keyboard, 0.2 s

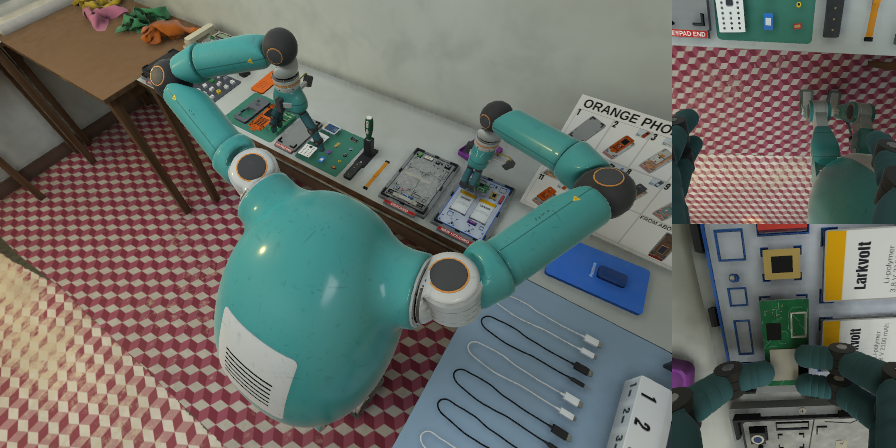R 340 809 685, 0 100 0, -59 1 -81, 14, tips 0 -15 130, 12 16 131, -12 15 131. L -139 628 713, 0 100 0, 80 0 -59, 126, tips 0 75 145, 12 -74 147, -12 -74 147. Base. Camera 827, -5 82 57, 100 6 0

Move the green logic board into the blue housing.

R> d1 f3 s1 x14
